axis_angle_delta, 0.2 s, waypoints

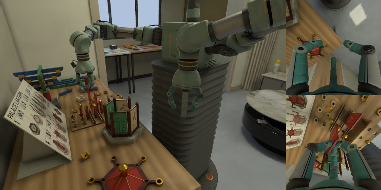R 521 -261 212, 0 0 -100, -98 19 0, 0, tips 0 -10 146, 5 5 145, -4 5 145. L 368 243 240, 0 0 -100, -92 39 0, 62, tips 0 39 147, 33 -20 147, -34 -19 147. Base. Camera 799 552 532, -57 -71 -41, -78 63 -2

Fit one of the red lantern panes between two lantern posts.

right position: 0.0 0.1 5.2; rotation: -0.04 0.48 0.88 0.2; gripper: 3.8; thumb: 0.0 2.9 -2.1; index: -3.1 -2.0 -3.1; middle: 3.1 -2.1 -3.2
left position: 0.0 0.0 0.0; gripper: 6.2; thumb: 0.0 0.0 0.0; index: 0.0 0.0 0.0; middle: 0.0 0.0 0.0
